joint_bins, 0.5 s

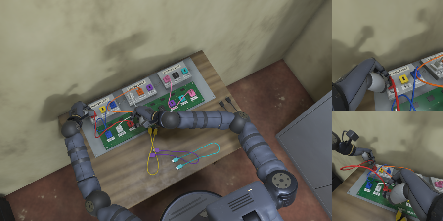R joints 64 13 -64 93 38 -67 82, 592 109 146, 0 56 -83, 100 0 0, 3, tips 15 35 124, 16 60 125, 7 45 63, -10 43 56, -22 42 51. L joints 65 30 -46 47 72 -55 11, 758 253 85, 2 -44 -90, -100 0 -2, 0, tips 16 -38 124, 17 -53 125, 6 -44 68, -10 -40 61, -21 -40 55. Torso joints 662. Base. Camera 152 223 1489, 30 -19 -94, -47 -88 3

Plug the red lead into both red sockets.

128 127 128 126 128 128 127 0 128 128 128 128 128 128 128 128 128 128 128 128 128 128 128 125 125 129 122 129 132 122 0 128 128 128 128 128 128 128 128 125 128 127 126 127 127 125 128 128 128 128
